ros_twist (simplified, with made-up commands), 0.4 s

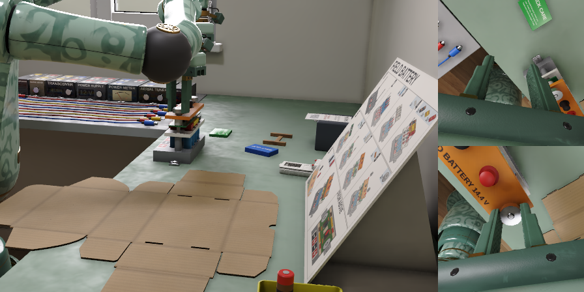R 499 -21 126, 0 -1 -100, 69 -73 1, 25. L 601 231 180, 0 -1 -100, 26 -97 1, 44. Base. Camera 240 -1140 352, 29 92 -26, 96 -29 3

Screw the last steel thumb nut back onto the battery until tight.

right_twist: {linear: {x: 0.000, y: 0.000, z: 0.000}, angular: {x: 0.00, y: 0.00, z: 0.41}}
right_gripper: {position: 0.044}
left_twist: {linear: {x: 0.000, y: 0.000, z: 0.000}, angular: {x: 0.00, y: 0.00, z: 0.00}}
left_gripper: {position: 0.044}
cmd_vel: {linear: {x: 0.000, y: 0.000}, angular: {z: 0.000}}
